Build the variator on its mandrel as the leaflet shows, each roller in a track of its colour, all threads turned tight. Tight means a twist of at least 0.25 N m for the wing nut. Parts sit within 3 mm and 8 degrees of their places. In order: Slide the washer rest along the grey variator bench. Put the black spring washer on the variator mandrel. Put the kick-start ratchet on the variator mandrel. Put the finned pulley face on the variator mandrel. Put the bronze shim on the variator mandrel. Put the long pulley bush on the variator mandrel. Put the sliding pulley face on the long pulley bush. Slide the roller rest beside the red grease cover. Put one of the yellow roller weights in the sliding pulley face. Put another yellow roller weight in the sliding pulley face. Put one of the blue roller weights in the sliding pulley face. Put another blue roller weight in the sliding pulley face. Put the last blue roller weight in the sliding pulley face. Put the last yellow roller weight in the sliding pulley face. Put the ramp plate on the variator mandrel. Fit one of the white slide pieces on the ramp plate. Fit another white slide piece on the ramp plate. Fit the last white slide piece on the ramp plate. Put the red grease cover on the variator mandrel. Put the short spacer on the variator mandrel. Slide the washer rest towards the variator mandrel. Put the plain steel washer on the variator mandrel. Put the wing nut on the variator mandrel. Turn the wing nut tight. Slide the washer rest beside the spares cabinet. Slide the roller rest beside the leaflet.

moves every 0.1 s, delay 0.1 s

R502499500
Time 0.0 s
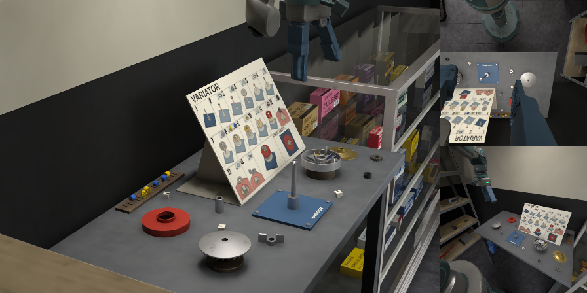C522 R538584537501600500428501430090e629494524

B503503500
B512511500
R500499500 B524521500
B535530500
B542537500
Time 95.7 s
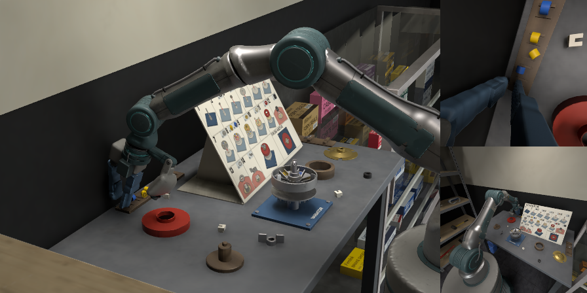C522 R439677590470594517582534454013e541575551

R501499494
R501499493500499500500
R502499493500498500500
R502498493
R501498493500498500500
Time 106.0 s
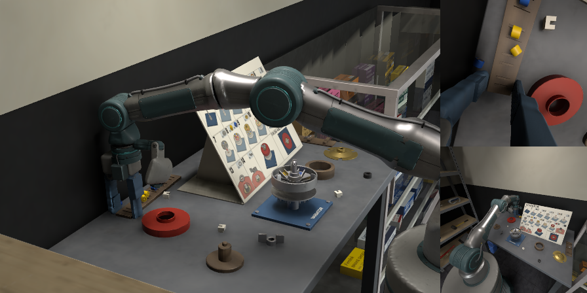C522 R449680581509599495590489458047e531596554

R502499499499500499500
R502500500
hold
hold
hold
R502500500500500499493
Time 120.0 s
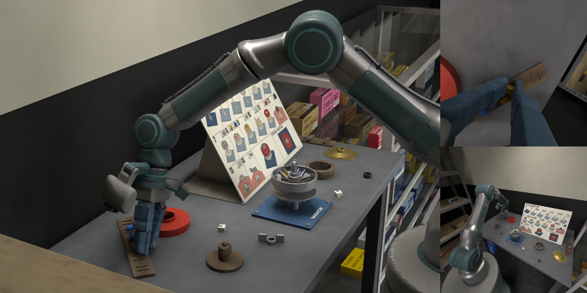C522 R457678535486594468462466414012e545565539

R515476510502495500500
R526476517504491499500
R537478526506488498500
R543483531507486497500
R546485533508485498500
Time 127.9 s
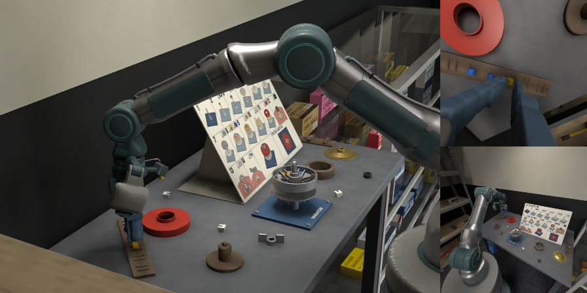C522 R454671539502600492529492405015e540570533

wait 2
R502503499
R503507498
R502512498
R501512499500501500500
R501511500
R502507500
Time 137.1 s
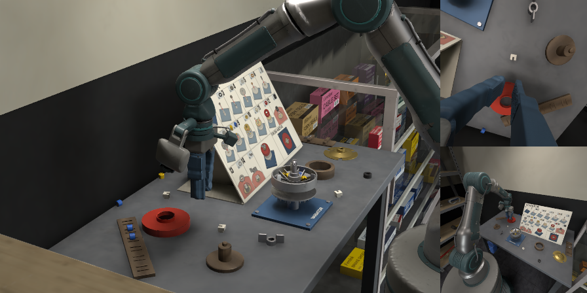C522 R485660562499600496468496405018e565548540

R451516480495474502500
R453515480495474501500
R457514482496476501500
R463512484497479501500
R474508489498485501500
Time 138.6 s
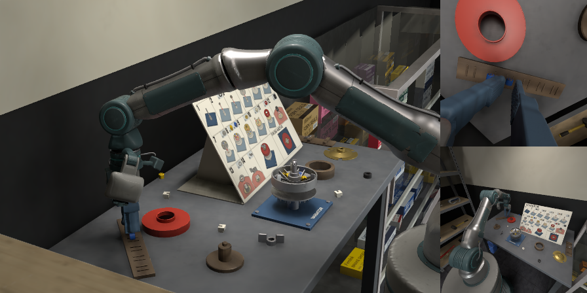C522 R451674548504599486528486405018e537577540

R502511500
R501507500
R501502500
hold
hold
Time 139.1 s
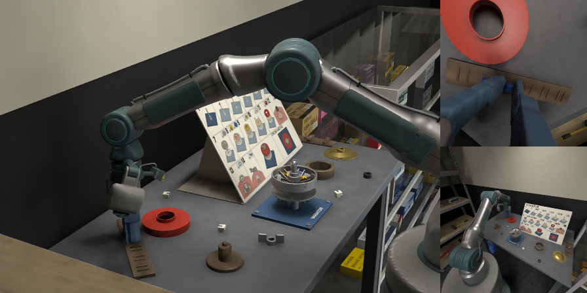C522 R451678548504599486528486405018e536579540

hold
hold
R502498500
hold
hold
hold
R502498500500500500491
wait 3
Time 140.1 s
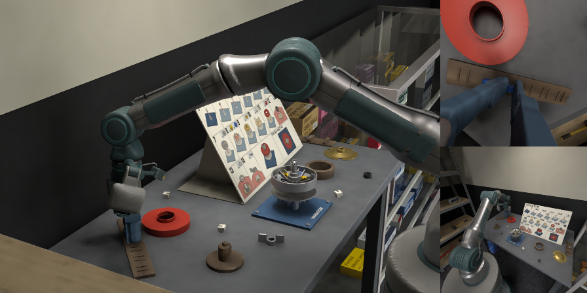C522 R451678548504599486528486405011e536578540

R502494500
R503486501500500500497
R507478501500504501497
R514474502501510501497
R523472503502519500500
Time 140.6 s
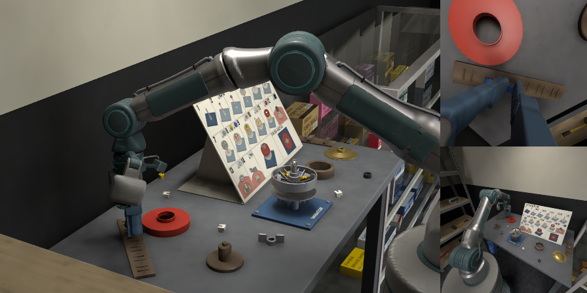C522 R453672549503599486525486404011e538575540

R533473504503528500500
R540475505503534500500
R544474506503537500500
R545474507503538499500
R546474507503538498500
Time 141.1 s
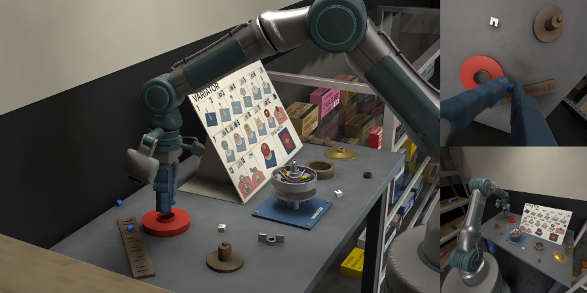C522 R471659551497600492470491405011e555555538

R546475507503538497500
R546475508503538497500
R546478509502539496500
R546483511502539496500
R545488513501538496500
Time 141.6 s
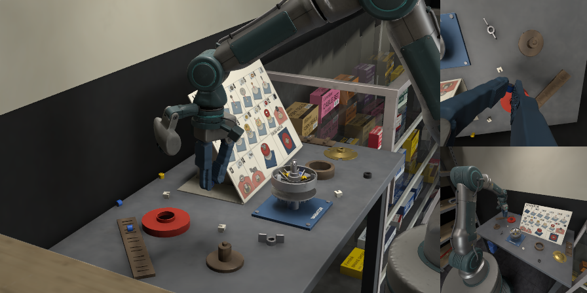C522 R495648555498600499416497446011e576540534

R546493516501538495500
R547498519501538495500
R547503521500538495500
R547507523499538496500
R546510524499538496500
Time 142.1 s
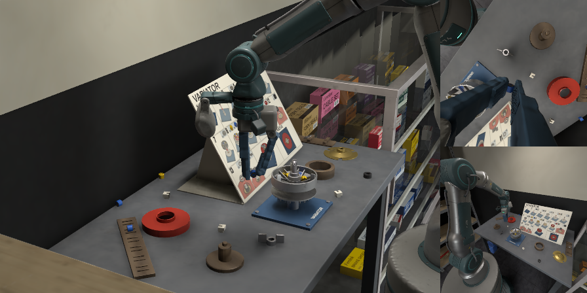C522 R518647563504600499401504512011e591534534

R545511525499538495500
R545511524499538495500
R542510523498535496500
R537509520498531497500
R529507516499524498500
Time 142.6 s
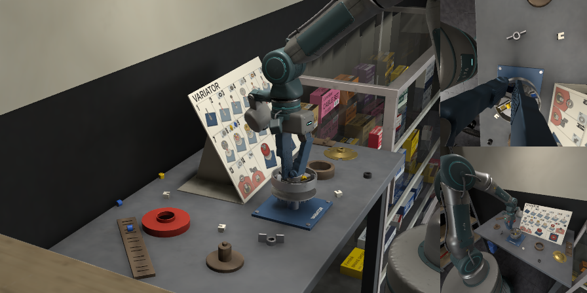C522 R541653575507599491430512570011e599532537

R520504511499517498500
R511502506500509499500
hold
hold
hold
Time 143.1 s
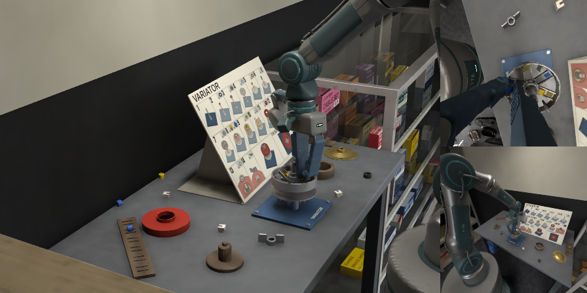C522 R548655579507599488447514584011e602531539

R501498499500500500500
R501499499
R501504499
R500508499500500499500
R500509500
R500507500
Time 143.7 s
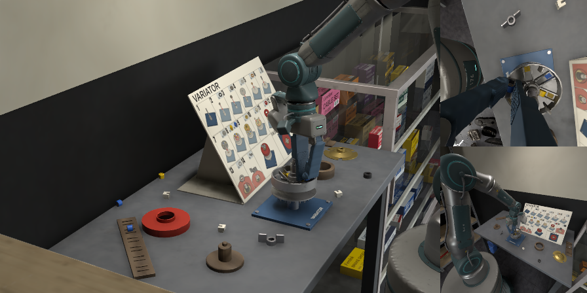C522 R548657579507599488447514584011e601532540

hold
R501500499
hold
hold
R501499499
R500498499
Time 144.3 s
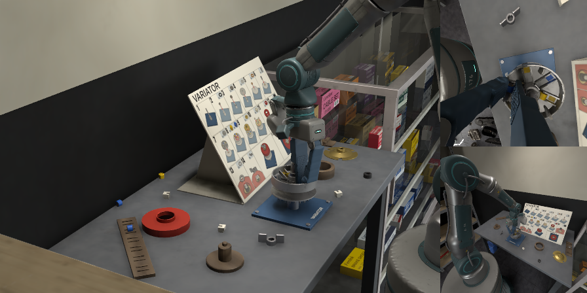C522 R548659579508599488447514584011e599532541

hold
R500500500
hold
hold
R501499499
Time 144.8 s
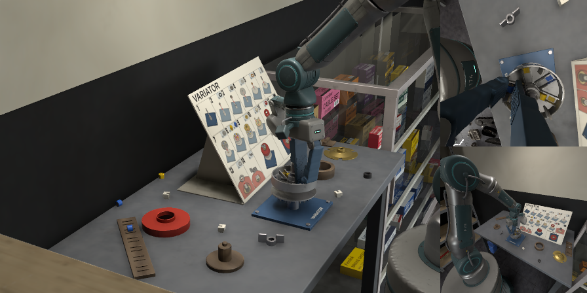C522 R548659579508599488447514584011e599532541

hold
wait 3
R501500499
hold
hold
R501500499500501500504
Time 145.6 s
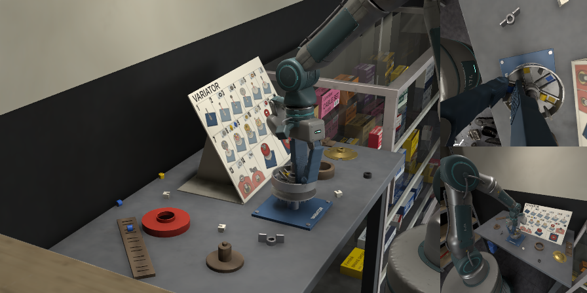C522 R548659579508599488447514584011e599532541

hold
hold
hold
hold
hold
R501491499
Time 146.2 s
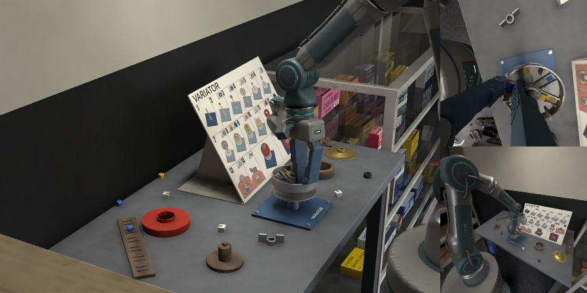C522 R548659579508599488448514584015e599532541

R500480499
R496467498
R492463497500497500500
R483474496501486501500
R475491495502474502500
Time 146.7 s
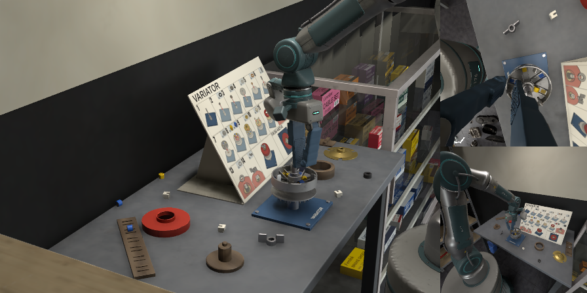C522 R545646578508599489445514582015e604531537

R464505493502465502500
R456511491502462503500
R452513490502460504500
R452512490502460505500
R452512490501460505500
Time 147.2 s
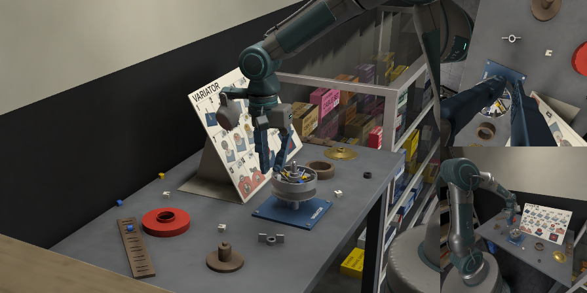C522 R524650574508600498406508533015e593534539

R452512490500460505500
R452513490499460505500
R452512490499460505500
R452512489499460505500
R452512489498460505500
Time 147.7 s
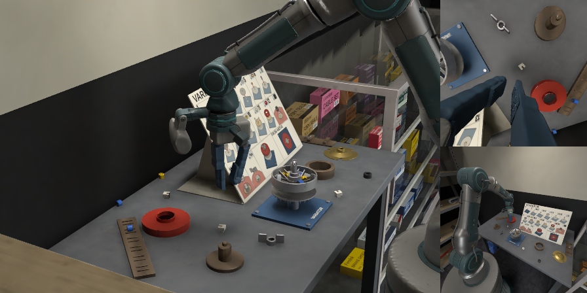C522 R499657570501600500408501462015e576541541

R452513489497460504500
R452513489497460504500
R452512489497460504500
R453512490496460503500
R453512489496460502500
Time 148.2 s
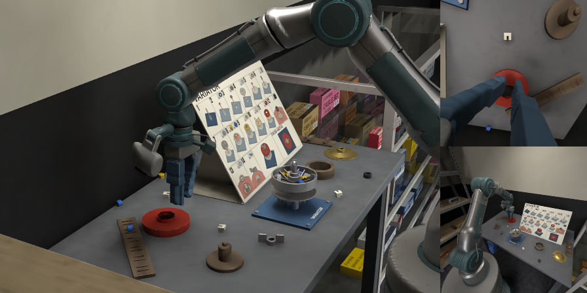C522 R473664564498600494456494410015e558553543

R454512489496461502500
R459511490496464501500
R465509492497469501500
R474507494498477501500
R484503496498485501500
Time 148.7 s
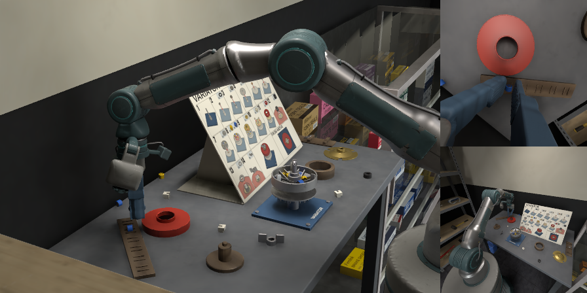C522 R451670560503599488519487403015e539575545

R494501498499493501500
R499499499
R501498500500500500500
hold
hold
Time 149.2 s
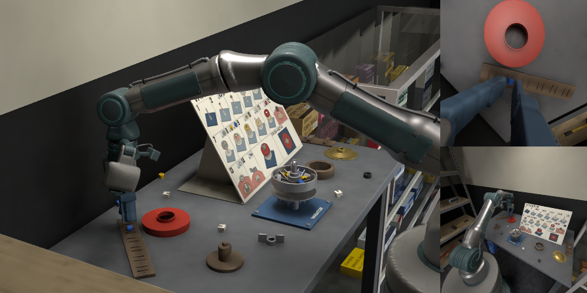C522 R448671559504599487528486405015e535582545

hold
hold
R502498500
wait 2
R503501498503500501500
R504506496505500502500
R503510496504500502500
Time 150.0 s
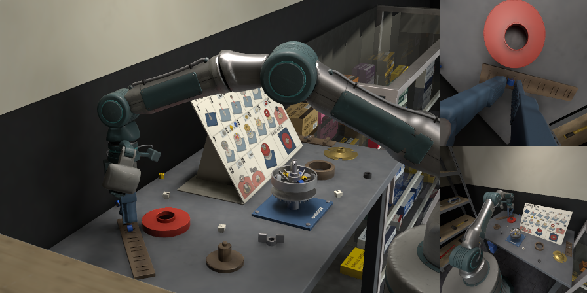C522 R449672558503599490528490405015e536580543

R502513498
R501513500
R501509500
hold
hold
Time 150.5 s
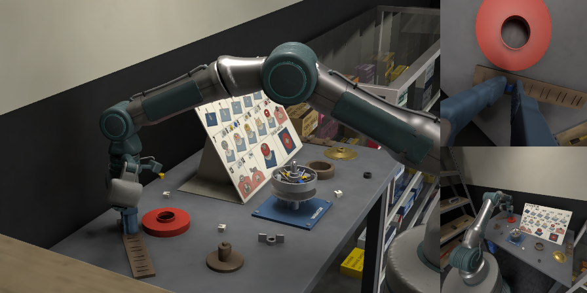C522 R449678558502600491528491404015e535581543

hold
R502498500500500500493
hold
hold
R501499500
R502494501
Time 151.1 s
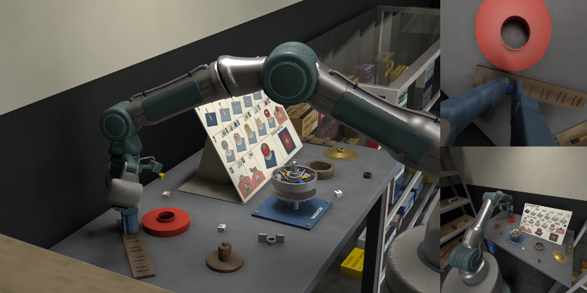C522 R449678558502600491528491404011e535581543

R503485501500500500497
R513476505501502501500
R528474511502505501500
R543476518502508501500
R551480521502509500500
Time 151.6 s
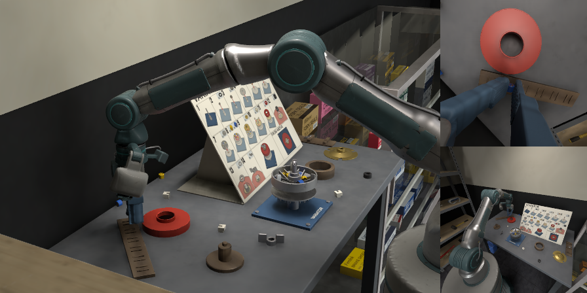C522 R456670561501600493523493403010e544568544

R554483523502510500500
R555485522503510500500
R555485523503510500500
R555485523503510500500
R555485523503510499500
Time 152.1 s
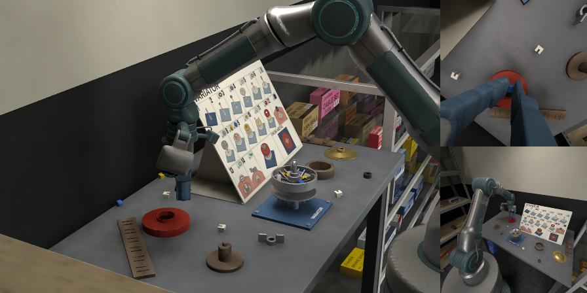C522 R484662572499600497506498400010e565548545

R556485523503510499500
R555485524503509499500
R556485524503510499500
R555485523503510499500
R556485523503510499500
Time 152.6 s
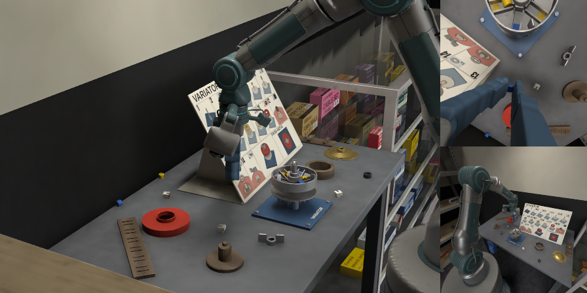C522 R509655582499600502490502401011e582539544

R555485523503510499500
R555485524504510498500
R552492520504512498500
R547503512505517497500
R536512505505517497500
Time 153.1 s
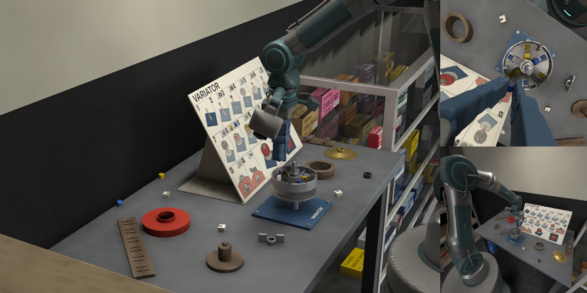C522 R537649593500600508471507404011e600532540

R521514499504514497500
R509510497503509498500
R503505498
hold
hold
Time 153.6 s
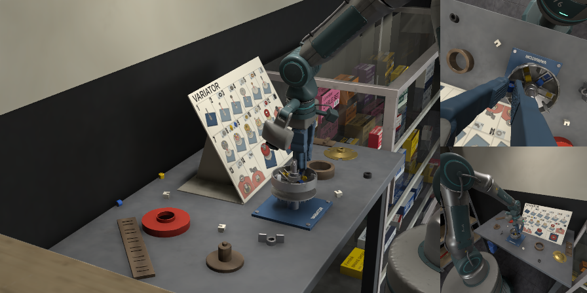C522 R548655594506599513453514413011e602531539

hold
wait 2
R500499499
R499499499
hold
hold
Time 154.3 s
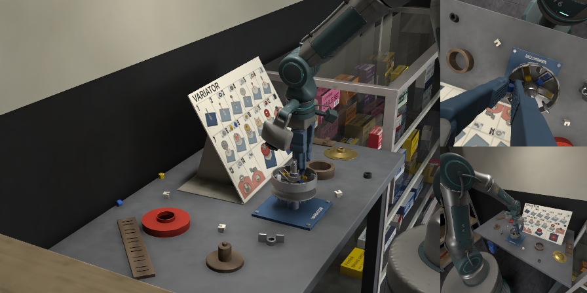C522 R547655594506599513453514413011e602531539

hold
R501504499
R501509500499500499500
R501510500
R501507500
hold
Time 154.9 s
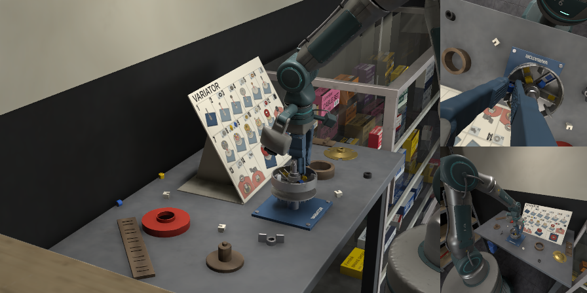C522 R547658594507599512453514413010e600532541

R501500499
hold
hold
hold
R500498500
R500499500
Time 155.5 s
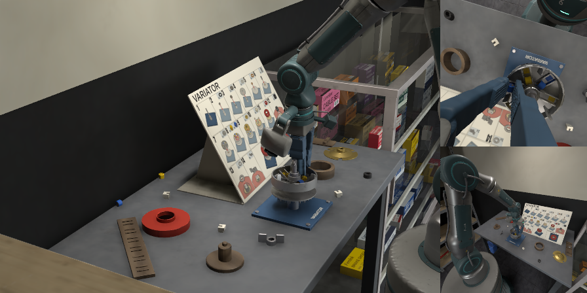C522 R547659594507599512453514413011e599532541

hold
hold
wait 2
R501500499500500500503
hold
hold
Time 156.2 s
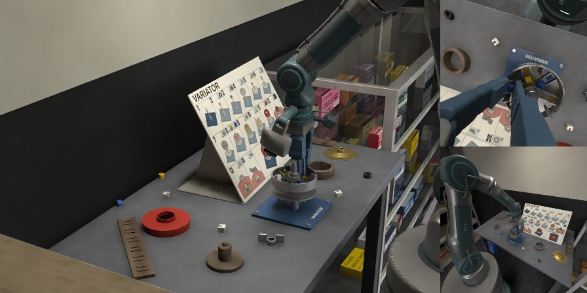C522 R547659594507599512453514413011e599532541

R501499500
hold
hold
hold
hold
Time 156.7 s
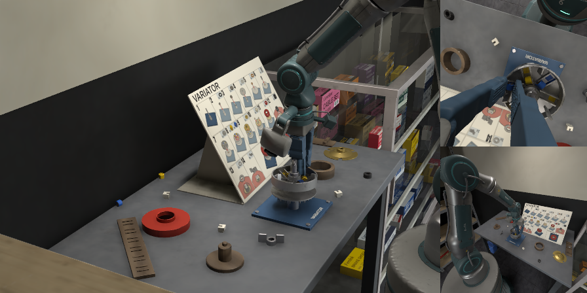C522 R547659594507599512453514413013e599532541

hold
R501490499500500501536
R501479499
R499466499
R495461497500499500500
R483468490500492500500
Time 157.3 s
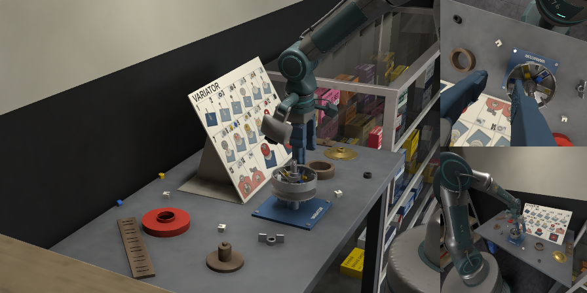C522 R547649594506599512453513413049e603531538

R469482482499485500500
R458501477498480500500
R454514475498479500500
R453521474498478501500
R452522474498478501500
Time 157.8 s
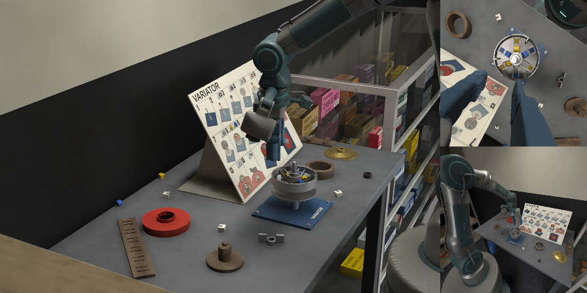C522 R528647584503599512480512403049e599532536

R451521475498478501500
R450521478498478501500
R449521483498477501500
R448520489498477501500
R446518497498477501500
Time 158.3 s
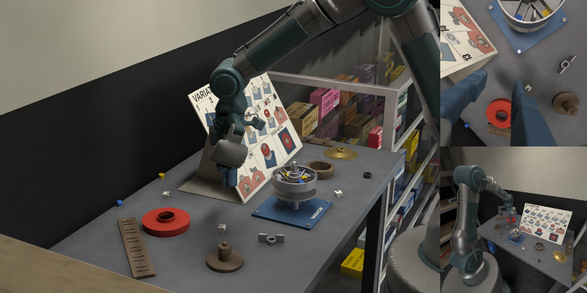C522 R502658574499600509520509402049e579539540

R445516504498477501500
R446515510499477500500
R446513514499478500500
R446513516499478500500
R447512517499479501500
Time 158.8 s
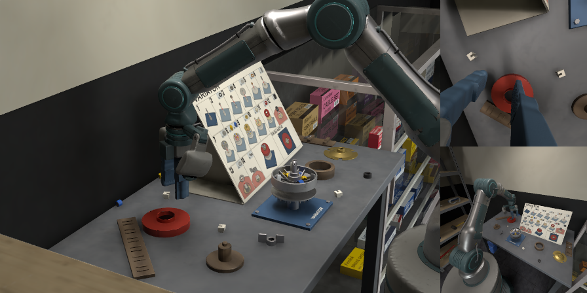C522 R473666578498600505557505418049e557555546

R451512516499480501500
R457510514499482500500
R469508511500487500500
R481504507500492501500
R492500503
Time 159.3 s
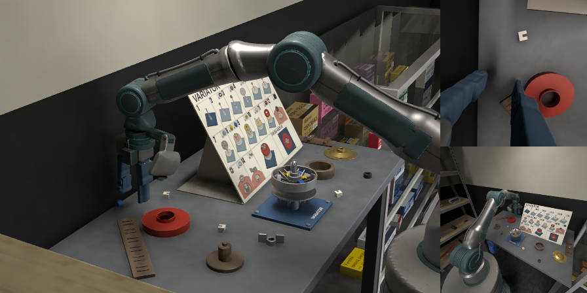C522 R451672585498600502580503440049e539580553

R498499502500499501500
hold
hold
hold
hold
R502498500
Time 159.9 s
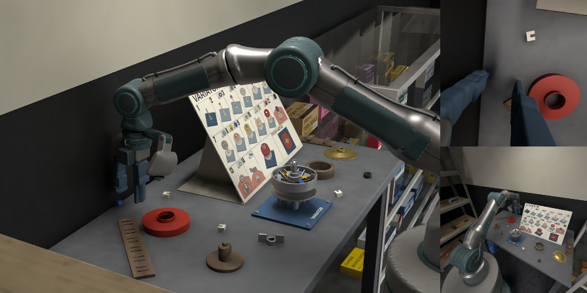C522 R450672586497600502580503441049e538581553

hold
R502498500
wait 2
R498503502
R494508504
R493512504
R495512503
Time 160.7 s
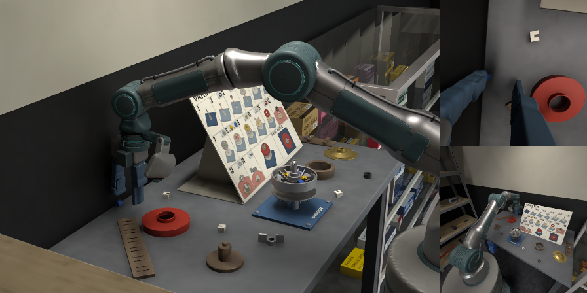C522 R448675587497600502580503441049e537583554

R498509501
R501507500
R505502498
R508500495
R510499493
